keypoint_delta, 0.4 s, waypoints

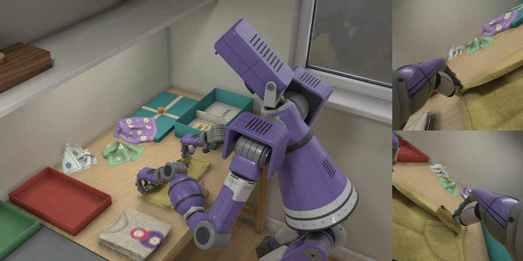R -49 1210 1622, -23 96 14, -81 -28 51, 0, tips 14 41 125, 22 51 126, 2 47 125, -12 47 121. L -201 1236 1445, -23 96 15, 81 28 -51, 0, tips 12 -44 123, 21 -49 125, 3 -50 127, -12 -47 121. Base. Camera 1281, 0 55 83, 100 0 0

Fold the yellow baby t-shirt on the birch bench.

R521524486496498504496497504t504537482i497478490m503491495r500500500 L512509493498501501491497505t508471484i498518491m502512493r500500500 B500500500
